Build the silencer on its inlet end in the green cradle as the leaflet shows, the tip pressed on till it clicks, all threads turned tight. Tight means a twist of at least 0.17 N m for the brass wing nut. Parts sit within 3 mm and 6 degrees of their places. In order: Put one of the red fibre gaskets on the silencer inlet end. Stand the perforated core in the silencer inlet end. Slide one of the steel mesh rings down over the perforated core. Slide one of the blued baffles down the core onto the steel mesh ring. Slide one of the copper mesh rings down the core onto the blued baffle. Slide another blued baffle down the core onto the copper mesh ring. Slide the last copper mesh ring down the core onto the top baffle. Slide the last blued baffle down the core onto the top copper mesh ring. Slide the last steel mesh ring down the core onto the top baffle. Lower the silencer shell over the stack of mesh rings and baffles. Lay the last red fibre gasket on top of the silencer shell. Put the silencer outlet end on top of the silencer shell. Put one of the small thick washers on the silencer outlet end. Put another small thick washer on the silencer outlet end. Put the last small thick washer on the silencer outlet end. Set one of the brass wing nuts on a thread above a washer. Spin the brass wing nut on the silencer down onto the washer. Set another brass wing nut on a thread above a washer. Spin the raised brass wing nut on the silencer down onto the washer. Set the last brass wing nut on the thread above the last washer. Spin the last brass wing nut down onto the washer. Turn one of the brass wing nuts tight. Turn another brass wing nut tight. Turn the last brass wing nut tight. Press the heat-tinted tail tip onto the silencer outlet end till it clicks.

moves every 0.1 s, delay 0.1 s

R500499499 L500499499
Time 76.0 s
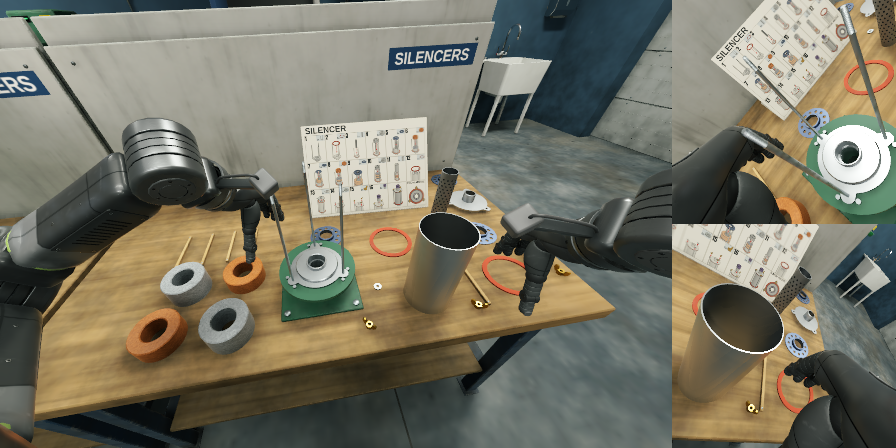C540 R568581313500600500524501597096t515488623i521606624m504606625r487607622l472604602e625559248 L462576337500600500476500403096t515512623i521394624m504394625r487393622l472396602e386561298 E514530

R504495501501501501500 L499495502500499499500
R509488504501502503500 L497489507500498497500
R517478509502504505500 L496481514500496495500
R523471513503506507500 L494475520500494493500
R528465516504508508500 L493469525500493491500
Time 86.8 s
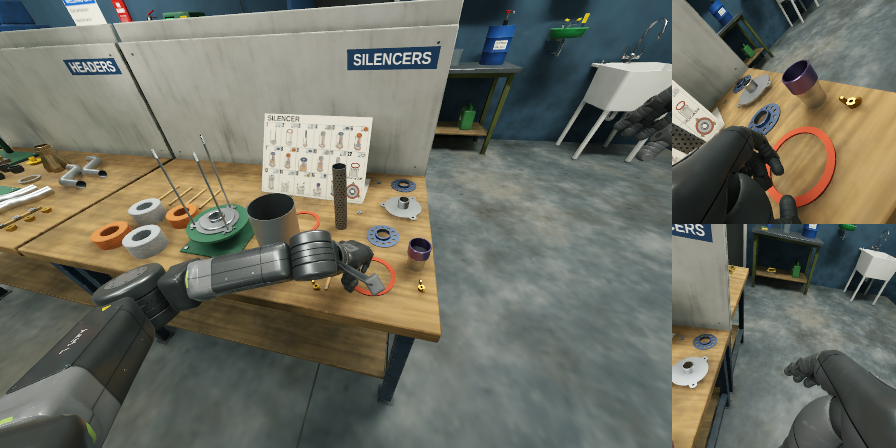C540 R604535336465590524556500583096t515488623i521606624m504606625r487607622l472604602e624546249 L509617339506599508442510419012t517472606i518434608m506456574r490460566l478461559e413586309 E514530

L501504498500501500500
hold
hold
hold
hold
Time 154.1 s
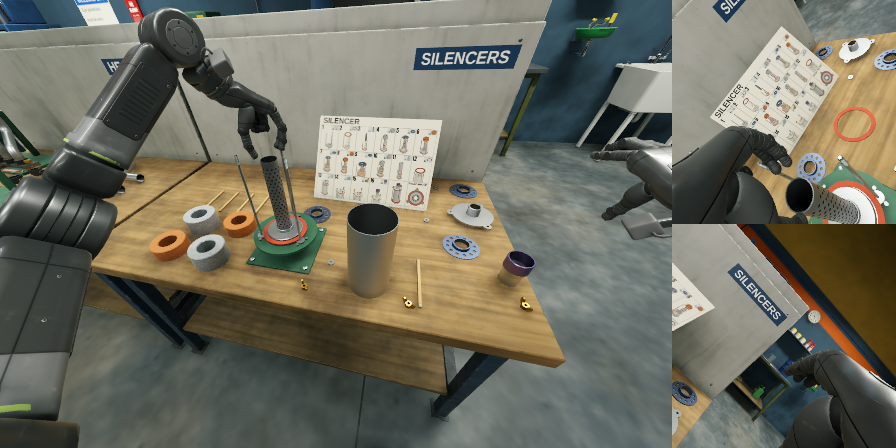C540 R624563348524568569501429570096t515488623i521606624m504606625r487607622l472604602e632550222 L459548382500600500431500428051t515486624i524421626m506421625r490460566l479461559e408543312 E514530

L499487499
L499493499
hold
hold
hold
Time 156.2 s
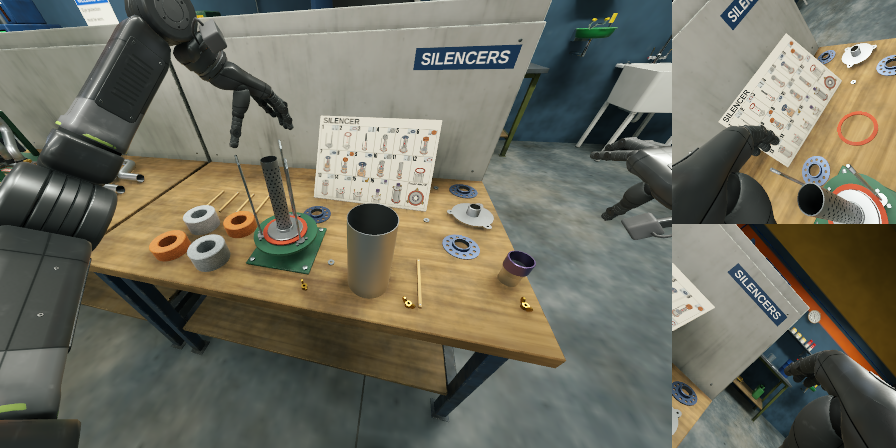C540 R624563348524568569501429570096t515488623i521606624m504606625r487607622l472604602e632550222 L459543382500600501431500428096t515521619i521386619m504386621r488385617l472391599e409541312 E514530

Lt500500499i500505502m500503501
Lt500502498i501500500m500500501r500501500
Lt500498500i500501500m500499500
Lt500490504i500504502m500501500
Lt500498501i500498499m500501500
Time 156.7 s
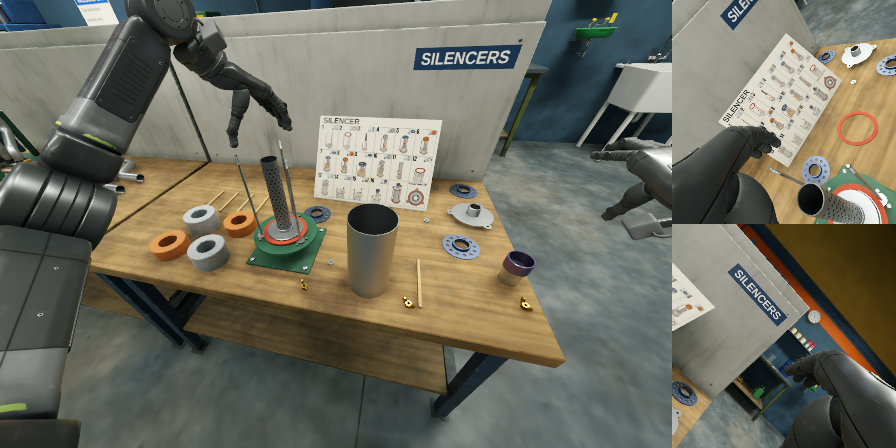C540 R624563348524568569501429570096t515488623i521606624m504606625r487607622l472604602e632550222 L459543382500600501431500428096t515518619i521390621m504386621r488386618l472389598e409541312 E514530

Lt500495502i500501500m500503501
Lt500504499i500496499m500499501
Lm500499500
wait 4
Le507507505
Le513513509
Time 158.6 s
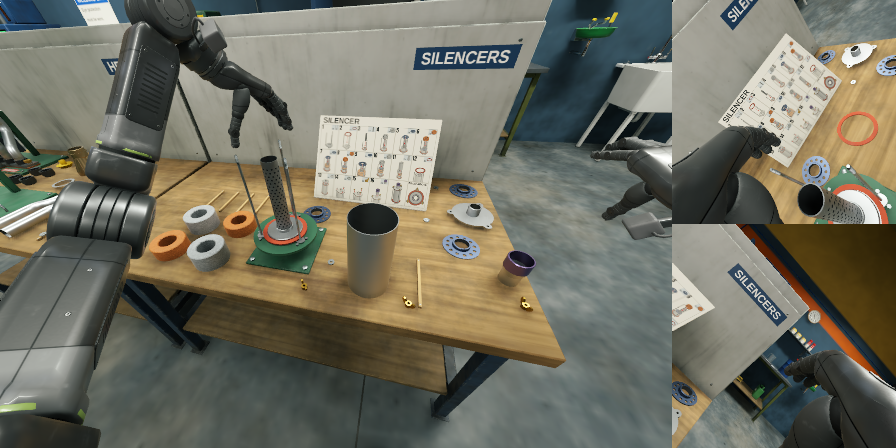C540 R623562348524568569501429570096t515488623i521606624m504606625r487607622l472604602e632550222 L459543382500600500431500428096t515519619i521387620m504387621r488386618l472389598e418549317 E514530

L486495512500496494500
L478492519499493491500
L473490524499492489500
L469490527499490487500
L467493527500489486500
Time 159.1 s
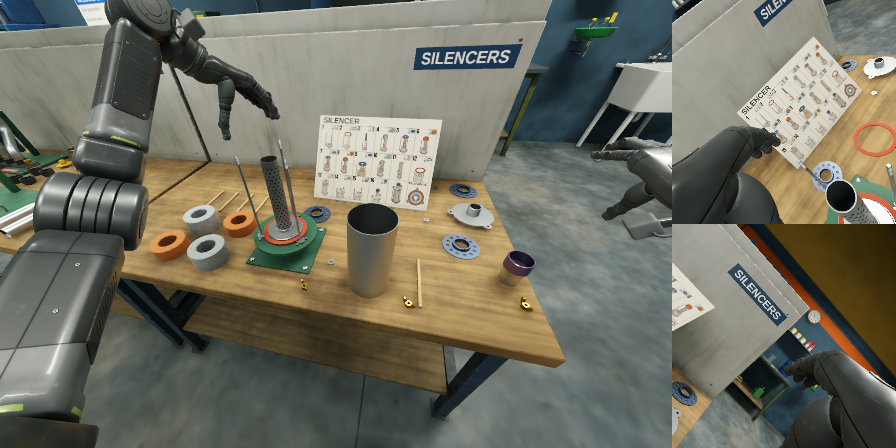C540 R624562348524568569501429570096t515488623i521606624m504606625r487607622l472604602e632550222 L448539392516599499441509420096t515519619i521387620m504387621r488386618l472389598e418543316 E514530

L467500521500488485500
L469509512500488485500
L471519503499488485500
L474526494499488485500
L476533486500488484500
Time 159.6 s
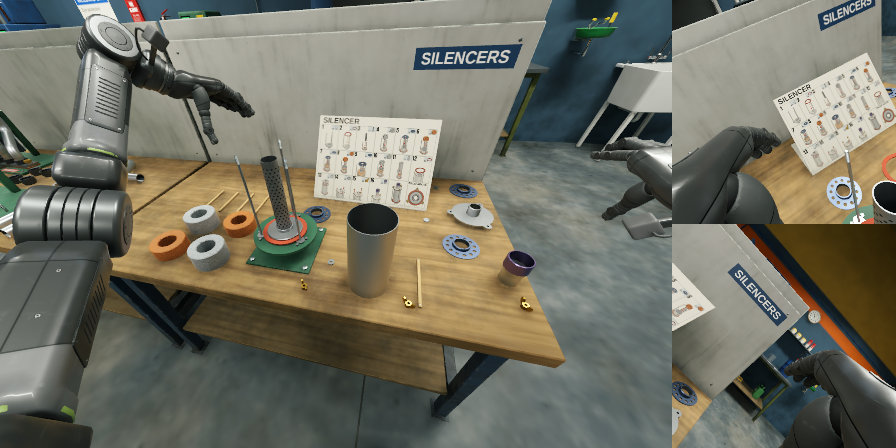C540 R624562348524568569501429570096t515488623i521606624m504606625r487607622l472604602e632550222 L434546398542591504464521409096t515519619i521387620m504387621r488386618l472389598e408553313 E514530

L477537481500489484500
L477539479499489484500
L478540478498489484500
L479540478498489485500
L479541479498489485500
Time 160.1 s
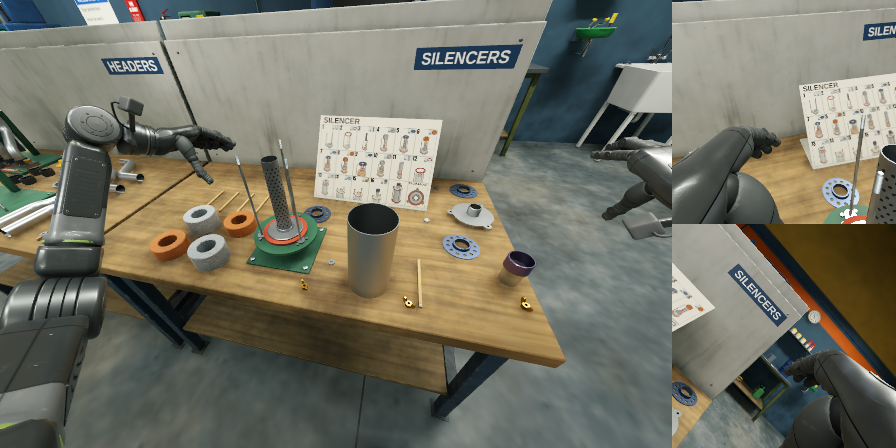C540 R624562348524568569501429570096t515488623i521606624m504606625r487607622l472604602e633550222 L425563390562577513488526404096t515519619i521387621m504387621r488386618l472389598e393577300 E514530

L479540479499489485500
L479542479499489484500
L479542478498489484500
L480542479498489485500
L480541479498489485500
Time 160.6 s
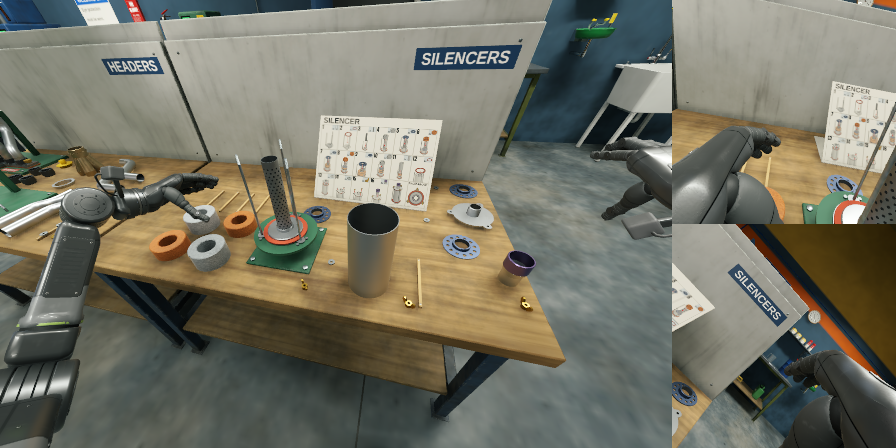C540 R624562349524568569501429570096t515488623i521606624m504606625r487607622l472604602e633550222 L414584380577558527515524404096t515519619i521387621m504387621r488386618l472389598e384598277 E514530

L480541479499490485500
L482537481499491486500
L484533483499491488500
L488524487499493491500
L493517490499495494500
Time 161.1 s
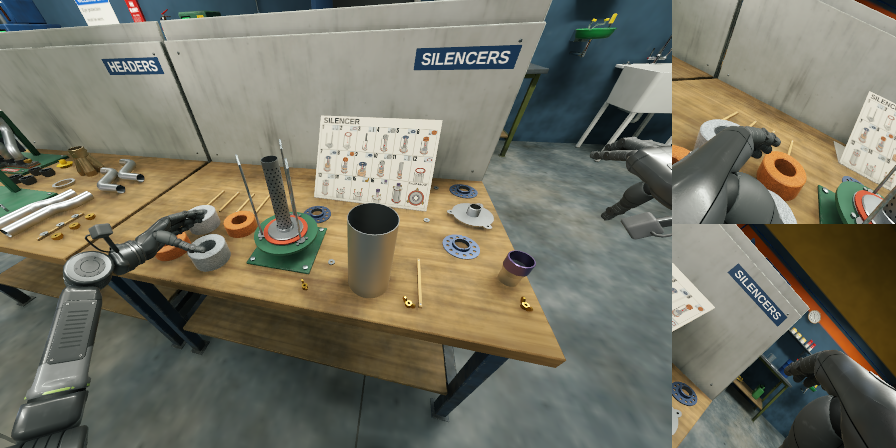C540 R624562349524568569501429570096t515488623i521606624m504606625r487607622l472604602e633550222 L404602371583539541537516409096t515519619i521387621m504387621r488386618l472389598e390616259 E514530

L496509495
L499503498500500499500
hold
hold
hold
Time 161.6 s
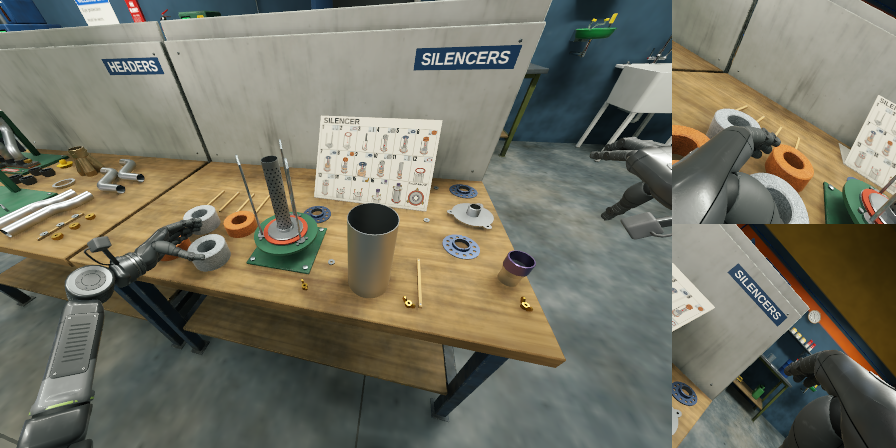C540 R624562349524568569501429570096t515488623i521606624m504606625r487607622l472604602e633550222 L403606369583535543540514410096t515519619i521387621m504387621r488386618l472389598e393619256 E514530

hold
L501504499
L501510500
L501516500
L501517500
L500516499
L500512499
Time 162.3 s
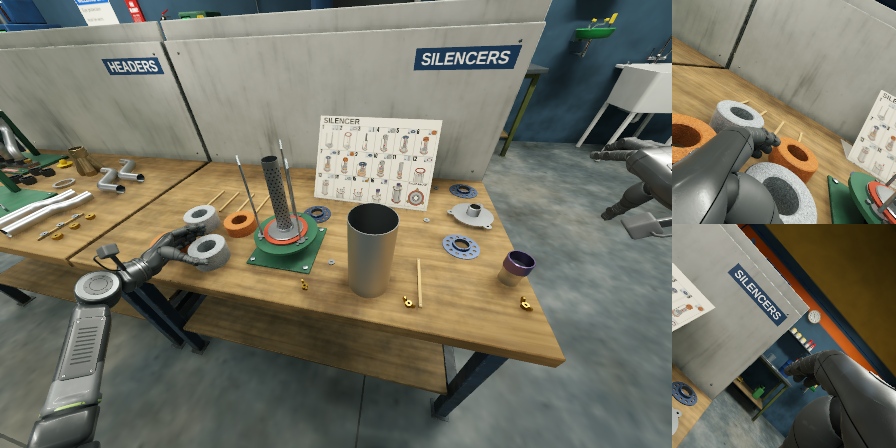C540 R624562349524568569501429570096t515488623i521606624m504606625r487607622l472604602e633550222 L404613370583536543540514410096t515519619i521387621m504387621r488386618l472389598e396621255 E514530

L500507499
hold
hold
hold
Lt500494503i500509504m500505503r500506503l500510506
Lt500489505i500514505m500511504r500512504l501514508
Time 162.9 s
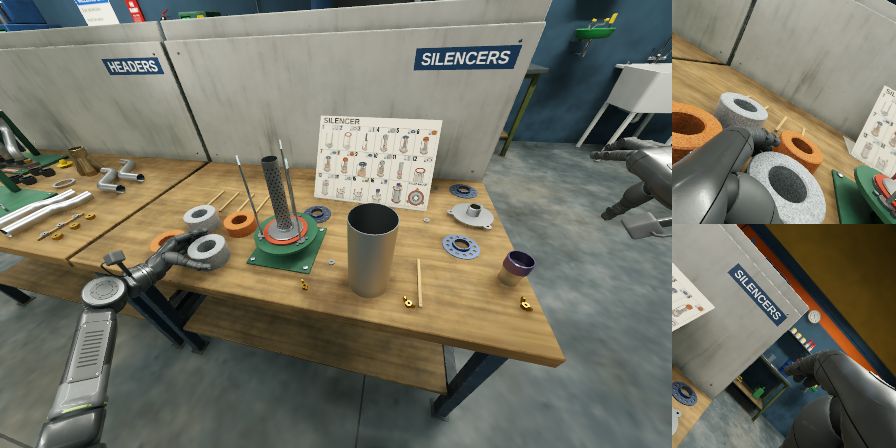C540 R624562349524568569501429570096t515488623i521606624m504606625r487607622l472604602e633550222 L404616370583536543540514410096t515519619i521387621m504387621r488386618l472389598e396622255 E514530

Lt500488504i500514504m500512503r500512503
Lt500489502i500509501m500511501r500510501l500504502
Lt500499500i500502500m500501500r500506500l500502501
Lt500495502i499505502m500502501r500504500l500501501
Lt500484503i499510502m500504501
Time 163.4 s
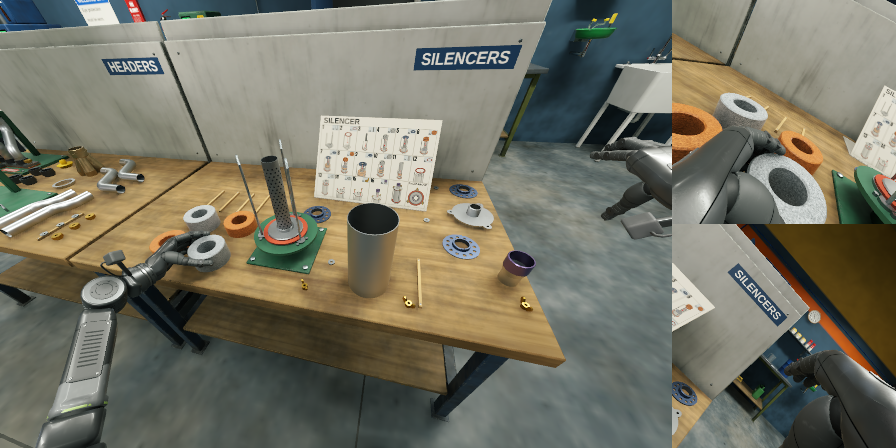C540 R624562349524568569501429570096t515488623i521606624m504606625r487607622l472604602e633550222 L403615370583536543540514410094t515508624i522400625m504398625r488402621l472403606e396622255 E514530

Lt501475503i499514502m500507501r500503501
Li499512502r500504501
Lt500476503i499510500m501514500r500506501l500503501
Li498509500m501516500r501507501
Lt498478502
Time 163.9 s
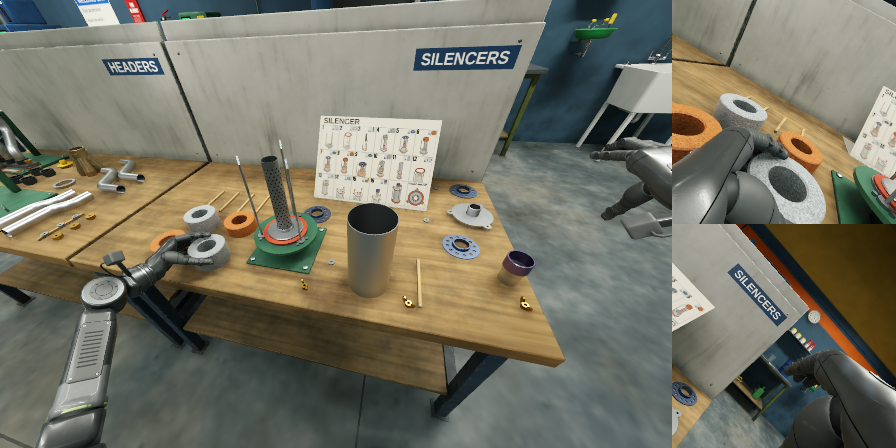C540 R624562349524568569501429570096t515488623i521606624m504606625r487607622l472604602e632550223 L403615370583535543540514410085t516503625i522409627m503396625r487400621l472404607e396622255 E514530

Lt498476502i498504500
L499499500
L499491500
L500480500
L505466498
L509456495500502500500
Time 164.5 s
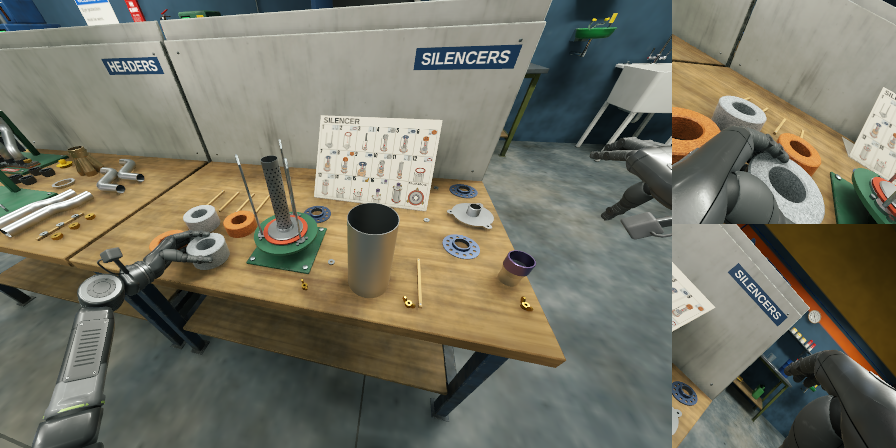C540 R624562349524568569501429570096t515488623i521606624m504606625r487607622l472604602e633550222 L404612369583536543540514410084t515503625i522412627m502397625r487400621l472406607e395621255 E514530

L514450492500504500500t498477502i498502500m503516500
L518447491500504500500
L520446491500504500500
L519446491501505500500
L519446492501505499500
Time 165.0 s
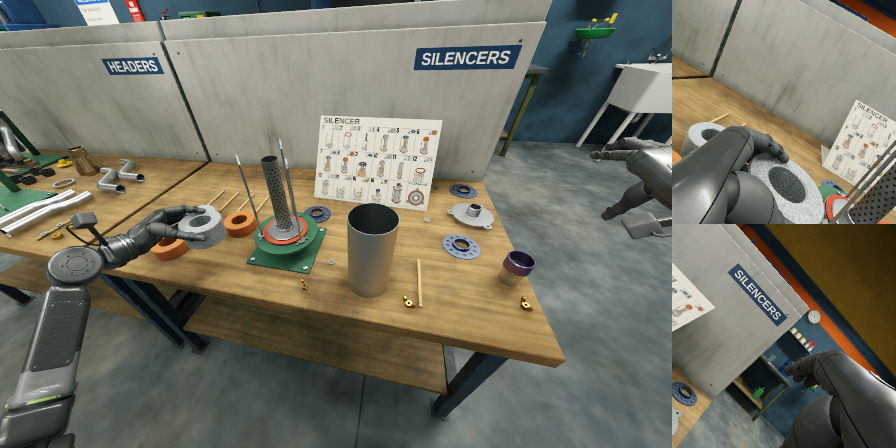C540 R624562349525568569501429570096t515488623i521606624m504606625r487607622l472604602e633550222 L412585366586536537535513407084t514503625i521412627m503397625r487399621l472406607e386611259 E514530

L520446491500505499500
L519447491500505500500r502508501
L519446491500505500500
L519446491500505500500
L520446490501505500500
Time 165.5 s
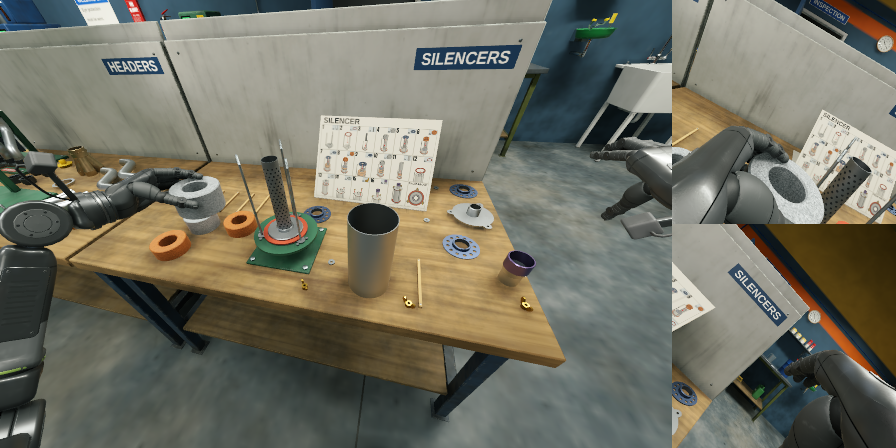C540 R624562349525568569501429570096t515488623i521606624m504606625r487607622l472604602e633550222 L422558361589536529526513404084t514503625i521412627m503397625r487399621l472406607e378597267 E514530

L519447491501504500500
L519447492500504500500
L521449494500505499500
L523452496501505499500e488450507
L522466504501504500500e496463511
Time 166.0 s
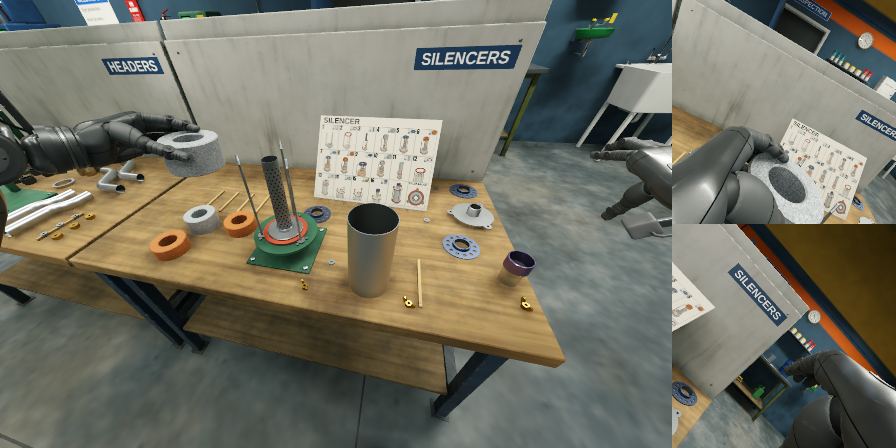C540 R624562349525568569501429570096t515488623i521606624m504606625r487607622l472604602e633550222 L432534358591536522519513403084t514503625i521412627m503397625r487399621l472406607e372579274 E514530

L522479513500504500500e511484527
L525489519500504499500
L528499526500504499500
L529511533501504500500
L528518535501504500500t499478502i497502500m503517500r503509501
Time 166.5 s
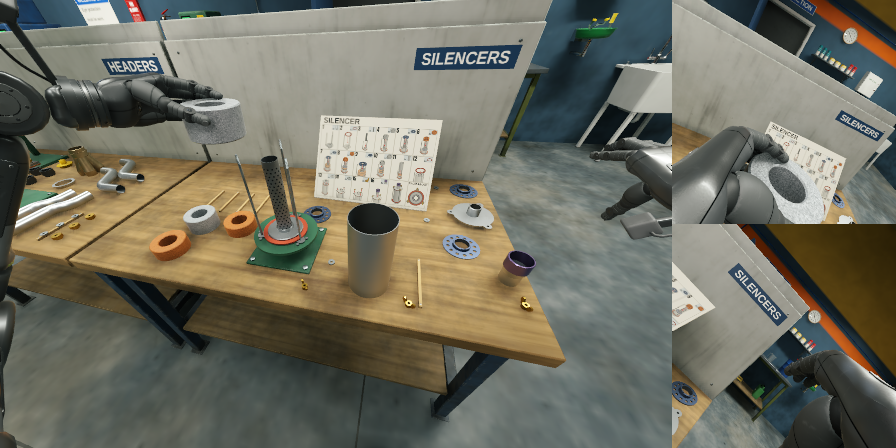C540 R624563349525568569501429570096t515488623i521606624m504606625r487607622l472604602e633550222 L445525365592535515511513401084t514503625i521412627m503397625r487399621l472406607e378571287 E514530

L525519533501503500500
L518515526501502500500
L513511518500502500500
L507505510
L503501503
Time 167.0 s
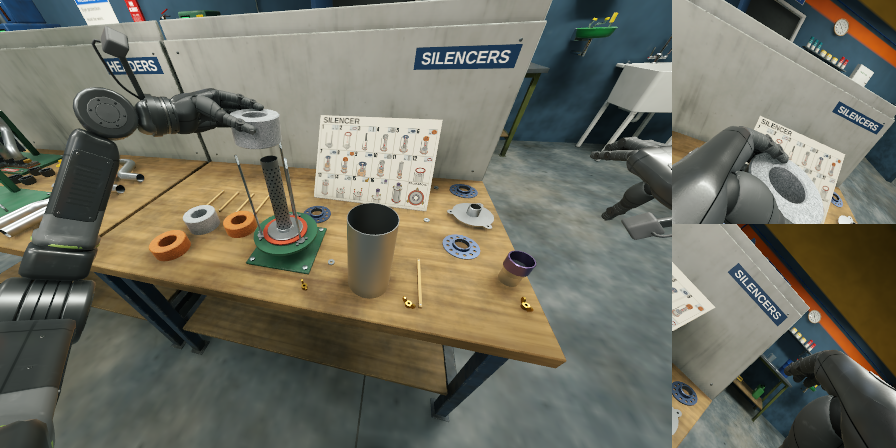C540 R624562348524568569501429570096t515488623i521606624m504606625r487607622l472604602e632550222 L456534380593536509505513401084t514503625i521413627m503397625r487399621l472406607e390575299 E514530

hold
hold
hold
L500504497501500497500
L500510495502500495500i498501499m503517500l499501501
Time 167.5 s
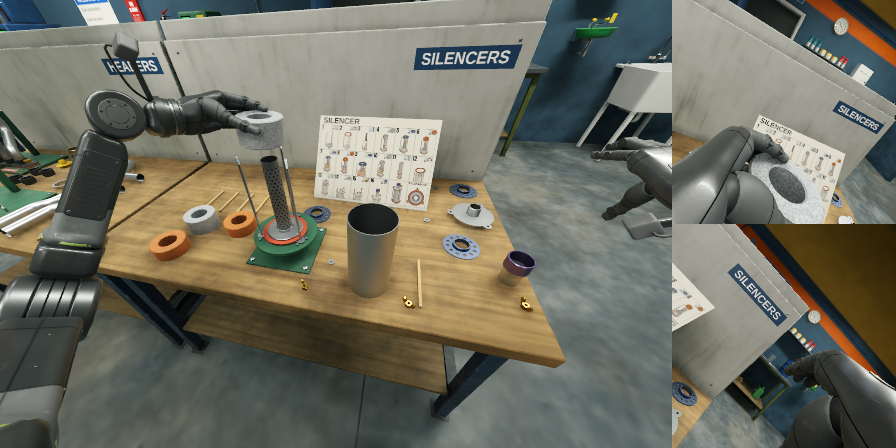C540 R624562348524568569501429570096t515488623i521606624m504606625r487607622l472604602e632550222 L457535381593535509505513401084t514503625i521413627m503397625r488399621l472406607e391577299 E514530

L500515495502500494500
L500516495502500494500
L500519496
L500520498t500478502l501501500
L500523499
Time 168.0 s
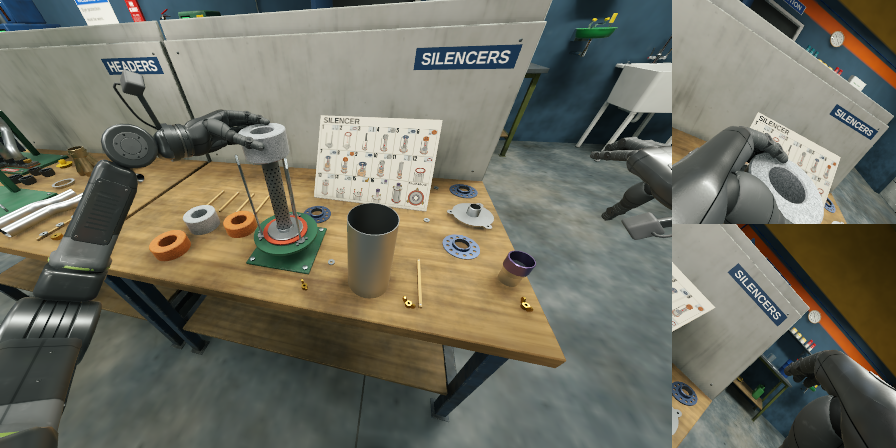C540 R624562348524568569501429570096t515488623i521606624m504606625r487607622l472604602e633550222 L458543380596527510506515401084t514503625i521412626m503397625r488399621l471406608e389584294 E514530

L500528499
L500533499
L500534499
L501536499
L500535499
